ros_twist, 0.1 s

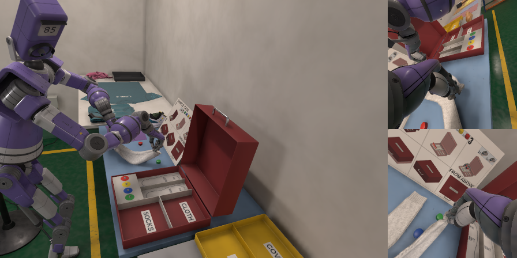R 572 -51 104, -7 0 -100, 99 8 -7, 0, tips 15 41 124, 24 50 126, 5 44 123, -10 43 56. L 369 39 106, 2 -2 -100, -66 75 -3, 0, tips 14 -43 124, 24 -45 124, 5 -50 127, -10 -43 56. Base. Camera 351 -1183 806, 32 84 -44, 95 -31 10

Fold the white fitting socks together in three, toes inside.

right_twist: {linear: {x: -0.015, y: 0.178, z: -0.020}, angular: {x: -0.04, y: 0.02, z: 0.10}}
right_gripper: {position: 0.000}
right_thumb: {thumb_x: 0.000, thumb_y: 0.000, thumb_z: 0.000}
right_index: {index_x: 0.000, index_y: 0.000, index_z: 0.000}
right_middle: {middle_x: 0.000, middle_y: 0.000, middle_z: 0.000}
right_ring: {ring_x: 0.000, ring_y: 0.000, ring_z: 0.000}
left_twist: {linear: {x: -0.038, y: 0.155, z: -0.020}, angular: {x: 0.00, y: 0.00, z: 0.21}}
left_gripper: {position: 0.000}
left_thumb: {thumb_x: 0.000, thumb_y: 0.000, thumb_z: 0.000}
left_index: {index_x: 0.000, index_y: 0.000, index_z: 0.000}
left_middle: {middle_x: 0.000, middle_y: 0.000, middle_z: 0.000}
left_ring: {ring_x: 0.000, ring_y: 0.000, ring_z: 0.000}
cmd_vel: {linear: {x: 0.000, y: 0.000}, angular: {z: 0.00}}
